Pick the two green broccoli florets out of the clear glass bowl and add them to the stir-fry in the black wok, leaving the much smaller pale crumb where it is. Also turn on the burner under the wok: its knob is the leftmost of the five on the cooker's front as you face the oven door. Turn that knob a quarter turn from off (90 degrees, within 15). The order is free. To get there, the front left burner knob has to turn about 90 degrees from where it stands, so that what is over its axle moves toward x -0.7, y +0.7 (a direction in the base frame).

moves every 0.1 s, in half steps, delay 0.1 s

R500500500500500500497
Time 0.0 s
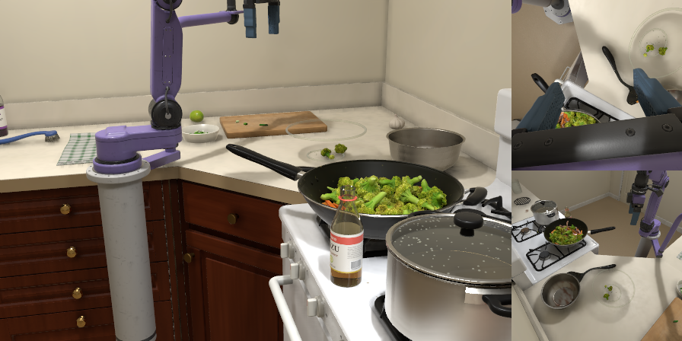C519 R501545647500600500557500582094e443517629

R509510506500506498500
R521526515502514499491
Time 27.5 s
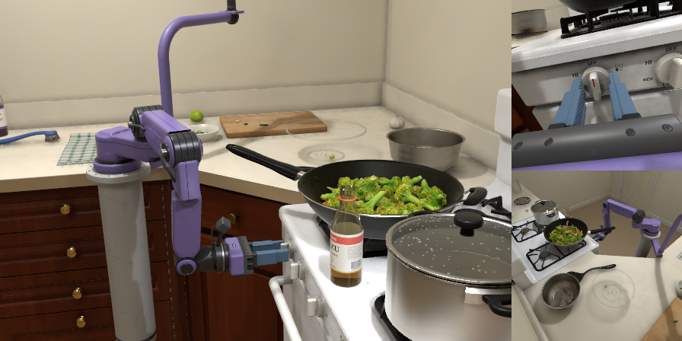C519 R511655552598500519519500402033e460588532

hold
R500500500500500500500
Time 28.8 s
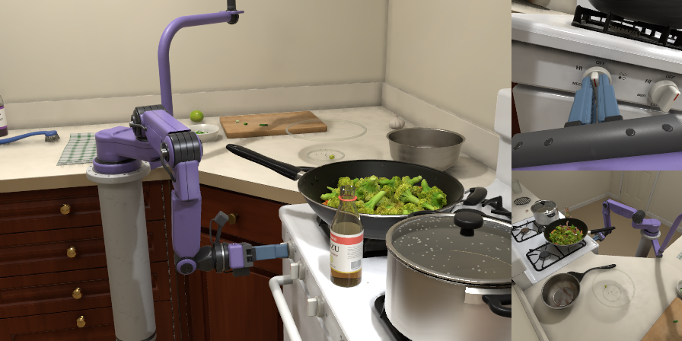C519 R511655553598500518515448416009e459588533

R500500498412498482500
R500500498412498482500
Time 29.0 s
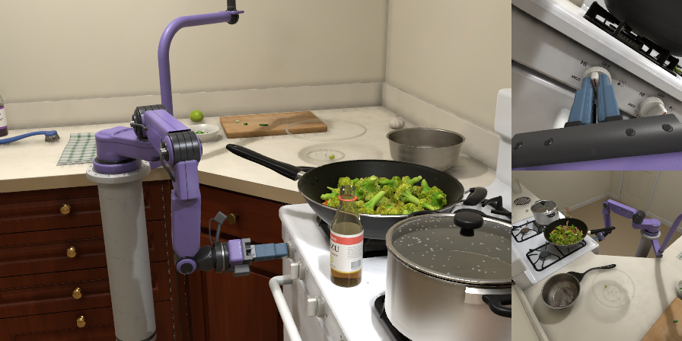C519 R511655553598500518511424437009e459588533

R500500498416498483500
R500500498423498485500
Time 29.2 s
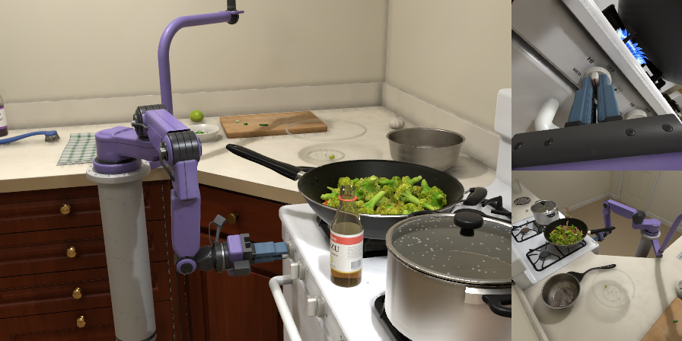C519 R511655553598500517507407463009e459588534

R501500496435498488500
R501500496449498489500
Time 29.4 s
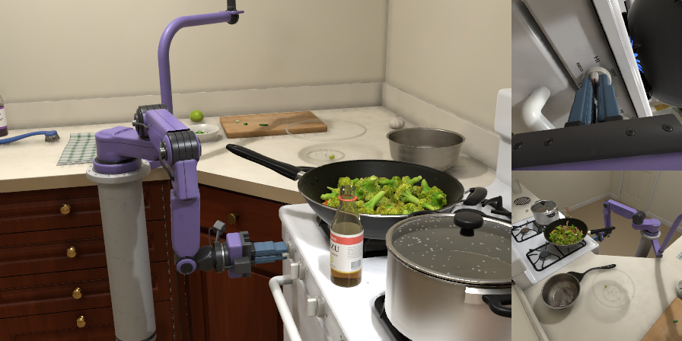C519 R511655553598500517503402481009e459588534

R501500496470496495500
hold
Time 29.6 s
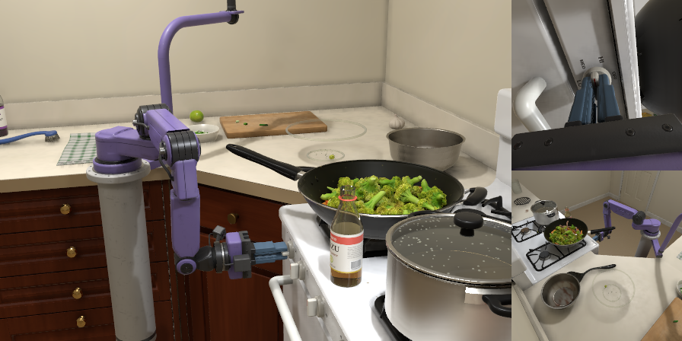C519 R511655553598500518500400497009e458588534

R501500496496498499500
hold
